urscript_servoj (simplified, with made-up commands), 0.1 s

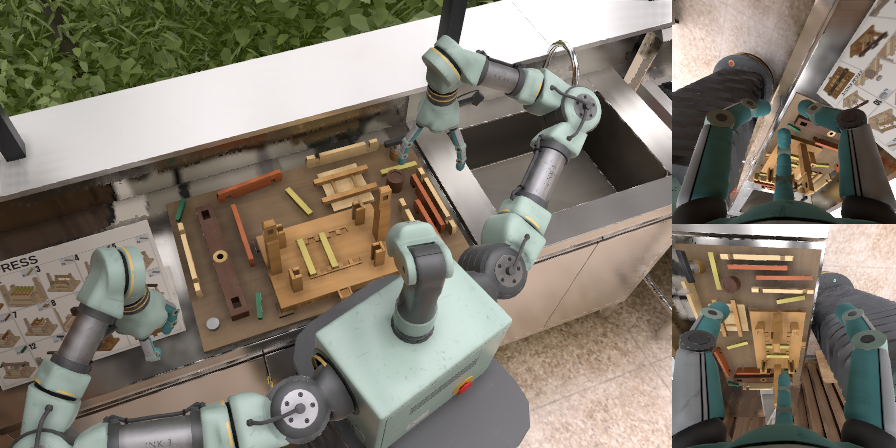R joints 126 67 -93 116 -118 143 42, 352 -349 356, -3 0 -100, -72 70 2, 128, tips 0 -74 149, 61 36 150, -61 36 150. L joints 109 71 -79 127 -121 140 45, 332 341 306, 0 0 -100, 78 62 0, 36, tips 0 27 147, 22 -13 147, -22 -13 146. Torso joints 404. Base. Camera -245 350 1352, 46 -34 -82, -59 -81 0
right: servoj([2.1908, 1.1689, -1.6251, 2.0269, -2.0661, 2.4962, 0.7318])
right: rq_move(25)
right: set_thumb([0.000, -0.074, 0.149])
right: set_index([0.061, 0.036, 0.150])
right: set_middle([-0.061, 0.036, 0.150])
left: servoj([1.9094, 1.2364, -1.3811, 2.2148, -2.1093, 2.4461, 0.7836])
left: rq_move(190)
left: set_thumb([0.000, 0.027, 0.147])
left: set_index([0.022, -0.013, 0.147])
left: set_middle([-0.022, -0.013, 0.146])
set_torso([0.404])
set_base([0.000, 0.000, 0.0000])

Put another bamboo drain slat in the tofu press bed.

right: servoj([2.0129, 1.1808, -1.6514, 1.9331, -2.1177, 2.3539, 0.8275])
right: set_thumb([0.000, -0.077, 0.147])
right: set_index([0.065, 0.038, 0.148])
right: set_middle([-0.065, 0.038, 0.148])
set_base([0.000, 0.000, 0.0001])
